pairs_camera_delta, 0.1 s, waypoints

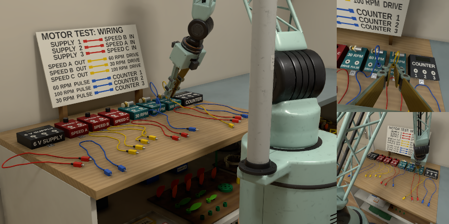R 9 -90 1801, -35 72 60, 72 -21 66, 12. Camera 489, -2 -96 -27

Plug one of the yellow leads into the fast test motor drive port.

position x=+1 y=+0 z=+1 rotation rx=-0.1 ry=-0.2 rz=+0.2 grip=-12
